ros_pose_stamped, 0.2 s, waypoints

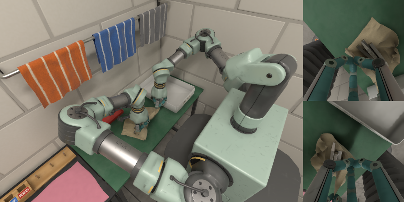R 439 -156 916, 2 6 -100, -100 0 -2, 0, tips 0 -6 142, 1 4 139, -10 -2 142. L 419 26 919, 2 0 -100, 100 0 2, 0, tips 0 9 143, 5 -3 142, -5 -4 142. Base. Camera 49 362 1625, 45 -53 -72, -78 -62 -3
right_pose: {position: {x: 0.4390, y: -0.1563, z: 0.9157}, orientation: {x: -0.706, y: 0.707, z: 0.015, w: 0.029}}
right_gripper: {position: 0.0000}
right_thumb: {thumb_x: 0.0000, thumb_y: -0.0057, thumb_z: 0.1419}
right_index: {index_x: 0.0008, index_y: 0.0040, index_z: 0.1393}
right_middle: {middle_x: -0.0096, middle_y: -0.0024, middle_z: 0.1421}
left_pose: {position: {x: 0.4192, y: 0.0258, z: 0.9191}, orientation: {x: 0.708, y: 0.706, z: 0.006, w: 0.007}}
left_gripper: {position: 0.0000}
left_thumb: {thumb_x: 0.0000, thumb_y: 0.0086, thumb_z: 0.1431}
left_index: {index_x: 0.0052, index_y: -0.0035, index_z: 0.1419}
left_middle: {middle_x: -0.0051, middle_y: -0.0037, middle_z: 0.1416}
base: {forward: 0.0000, left: 0.0000, turn_left: 0.000}

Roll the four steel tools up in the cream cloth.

right_pose: {position: {x: 0.4434, y: -0.1554, z: 0.9317}, orientation: {x: -0.706, y: 0.707, z: 0.000, w: 0.038}}
right_gripper: {position: 0.0259}
right_thumb: {thumb_x: 0.0000, thumb_y: 0.0143, thumb_z: 0.1273}
right_index: {index_x: -0.0215, index_y: -0.0123, index_z: 0.1183}
right_middle: {middle_x: 0.0218, middle_y: -0.0127, middle_z: 0.1168}
left_pose: {position: {x: 0.4280, y: 0.0277, z: 0.9351}, orientation: {x: 0.708, y: 0.705, z: 0.029, w: 0.027}}
left_gripper: {position: 0.0265}
left_thumb: {thumb_x: 0.0000, thumb_y: -0.0144, thumb_z: 0.1270}
left_index: {index_x: -0.0218, index_y: 0.0123, index_z: 0.1168}
left_middle: {middle_x: 0.0212, middle_y: 0.0123, middle_z: 0.1167}
base: {forward: 0.0004, left: 0.0002, turn_left: 0.000}
